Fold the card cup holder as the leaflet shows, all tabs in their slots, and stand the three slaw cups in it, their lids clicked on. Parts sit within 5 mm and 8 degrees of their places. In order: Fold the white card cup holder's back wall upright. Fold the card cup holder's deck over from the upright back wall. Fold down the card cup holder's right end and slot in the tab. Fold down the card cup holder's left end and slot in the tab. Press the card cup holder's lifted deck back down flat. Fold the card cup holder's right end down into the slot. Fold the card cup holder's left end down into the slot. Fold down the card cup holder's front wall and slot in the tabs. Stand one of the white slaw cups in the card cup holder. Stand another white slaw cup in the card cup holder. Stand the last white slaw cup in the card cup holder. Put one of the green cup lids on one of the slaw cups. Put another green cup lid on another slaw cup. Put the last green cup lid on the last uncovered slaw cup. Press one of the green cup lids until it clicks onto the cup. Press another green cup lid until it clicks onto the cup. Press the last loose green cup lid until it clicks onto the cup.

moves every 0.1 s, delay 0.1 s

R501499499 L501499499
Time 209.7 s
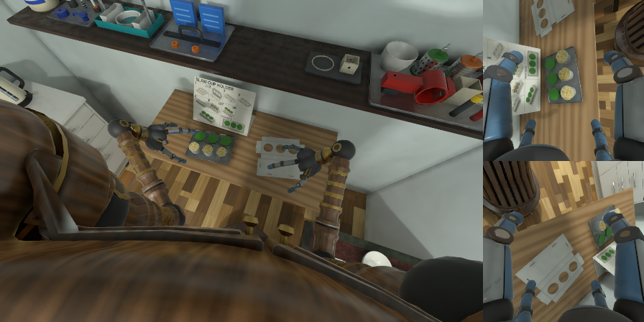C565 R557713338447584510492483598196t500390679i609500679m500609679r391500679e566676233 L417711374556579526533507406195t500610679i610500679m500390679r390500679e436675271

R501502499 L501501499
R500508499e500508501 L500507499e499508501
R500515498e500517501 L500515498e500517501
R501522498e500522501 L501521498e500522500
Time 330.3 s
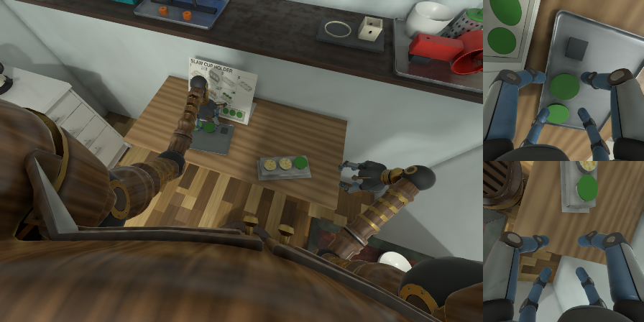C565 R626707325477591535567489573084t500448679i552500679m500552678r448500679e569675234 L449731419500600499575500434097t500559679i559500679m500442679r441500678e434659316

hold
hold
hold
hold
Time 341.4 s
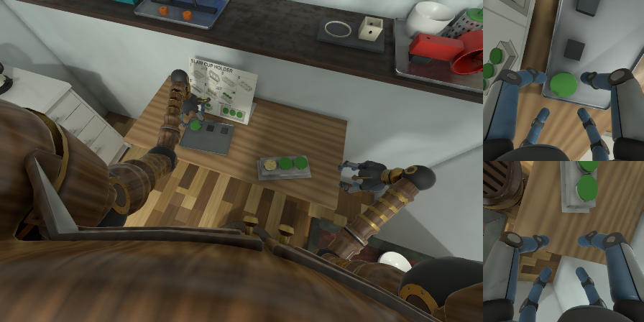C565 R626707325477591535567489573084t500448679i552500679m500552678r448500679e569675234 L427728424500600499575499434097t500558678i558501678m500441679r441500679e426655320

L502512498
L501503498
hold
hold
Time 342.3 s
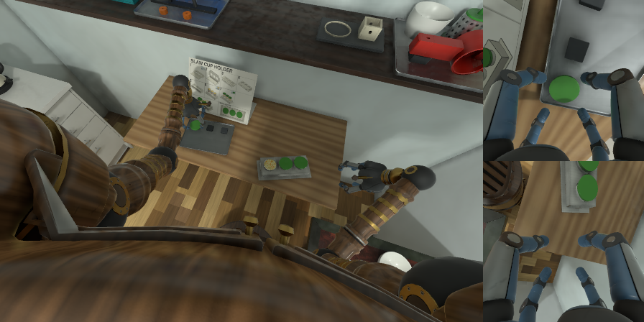C565 R626707325477591535567489573084t500448679i552500679m500552678r448500679e569675234 L428732424500600500575500434097t500558678i558501678m500441679r441500679e427656319

hold
L499506499t500495500i495499500m500505500r506500500
L499514499t500490500i490499500m500511500r511500500
L499516499t500489500i489500500m500512500r512500500
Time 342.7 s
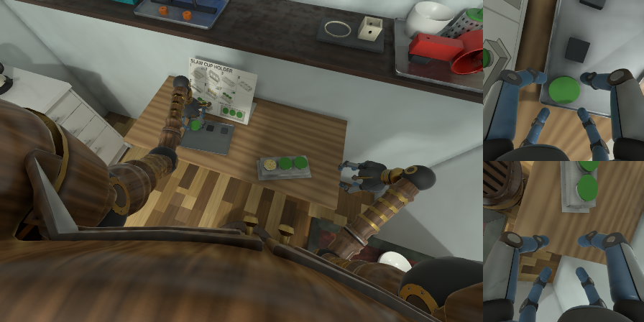C565 R626707326477591535567489573084t500448679i552500679m500552678r448500679e569675234 L427735424500600500575500434088t500553678i554500678m500446679r446500679e427655320

L500513499t500497501i498500501m500502500r502500500
L500508499t500497499i495500499m500505498r506500498
L500503498t500499500i499500500m500502500r503500500
Lt500496500i496500500m500504500r505500500
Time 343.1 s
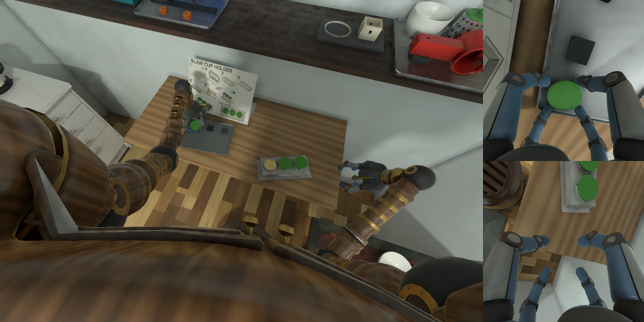C565 R626707325477591535567489573084t500448679i552500679m500552678r448500679e569675234 L427739424500600500575500434075t500547678i547500678m500453678r453500678e427655320

Li497500501m500503501
Lt500498500i497500500m500502500r503500500
Lt500496499i493500498m500507498r507500498
Lt500493497i489500496m500511496r512500496
hold
L500497499m500509497
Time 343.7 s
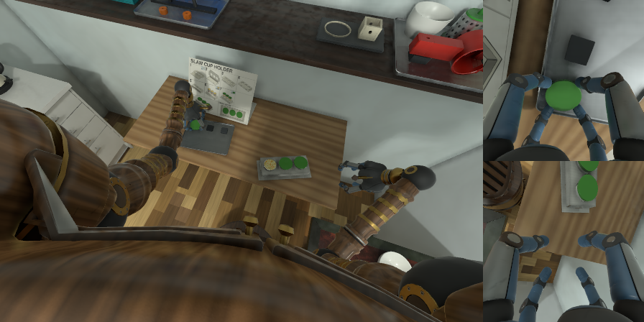C565 R626707325477591535567489573084t500448679i552500679m500552678r448500679e569675234 L427739424500600500575500434069t500544678i545500678m500456678r456500678e427655320

L500485499r510500497
L500471499
L502456498
L506448495e495499501
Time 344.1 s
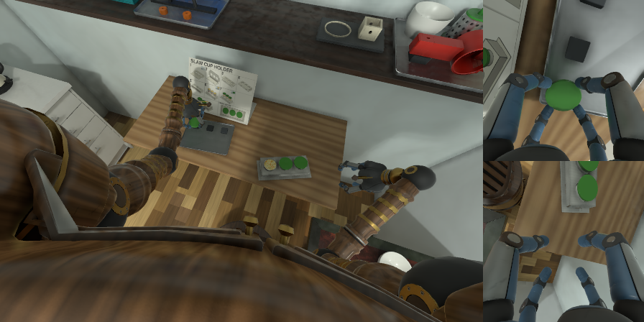C565 R626707325477591535567489573084t500448679i552500679m500552678r448500679e569675234 L428728424500600501575501434069t500544678i545500678m500456678r456500678e427656319

L521459484
L538476473
L549490466
L551497464
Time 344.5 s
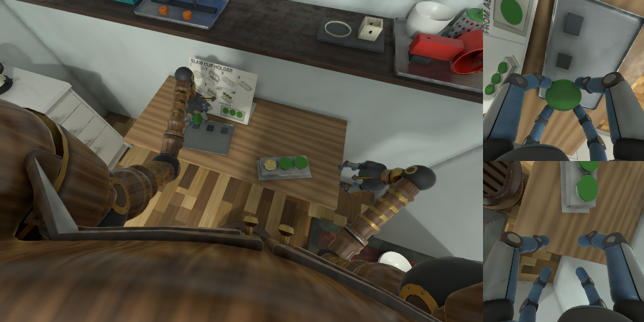C565 R626707325477591535567489573084t500448679i552500679m500552678r448500679e569675234 L442715414500600501575501434069t500544678i545500678m500456678r456500678e431661311

L552501463
L552501463
L552500463
L551500463
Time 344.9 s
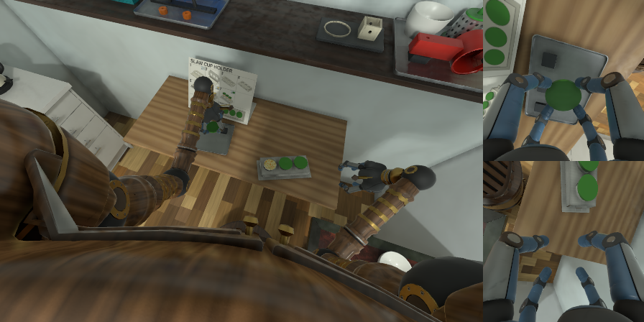C565 R626707326477591535567489573084t500448679i552500679m500552678r448500679e569675234 L464715399499600501575501434069t500544678i545500678m500456678r456500678e439668300

L551500464
L551500464
L551500464e510504487
L550500465
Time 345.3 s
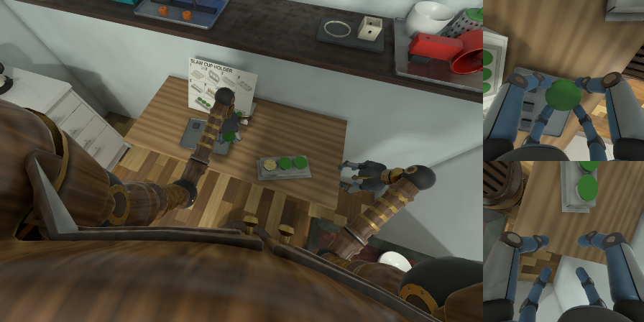C565 R626707326477591535567489573084t500448679i552500679m500552678r448500679e569675235 L487715383499600500575501434069t500544678i545500678m500456678r456500678e445671291

L549500465
L551500464
L550500464
L549500464
